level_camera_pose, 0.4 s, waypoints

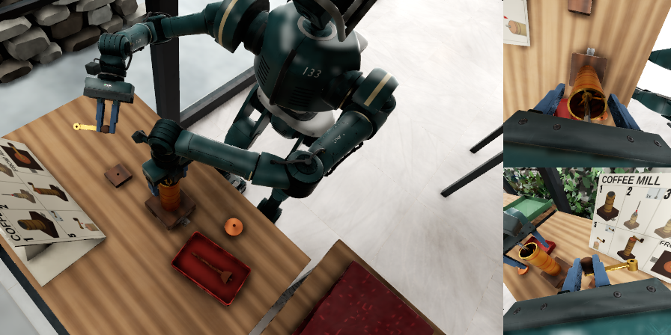R -249 752 523, -3 56 -83, -100 -1 3, 20. L -80 819 417, 0 100 0, 73 0 69, 80. Base. Camera 1754, 15 85 50, 99 -17 0
R438688381497556417400499503020 L480705354500600500573500569080 B500500500

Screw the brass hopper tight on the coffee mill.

R438688381497556417400499503000 L480702354500600500573500569080
